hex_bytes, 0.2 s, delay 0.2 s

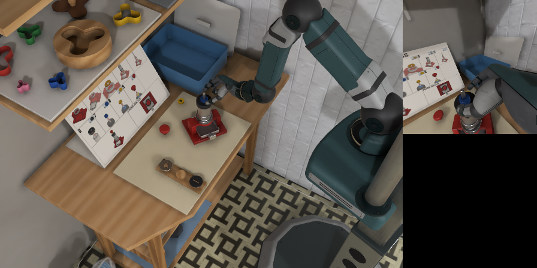R 9 1230 1071, -76 65 -10, -13 0 99, 26, tips 15 18 124, 15 75 126, 6 43 74. Base. Camera 1426, -1 81 59, 100 1 0

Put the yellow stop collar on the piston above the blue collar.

8939137B787E628731BFC7F57D68007F383080D80D80080D800800800
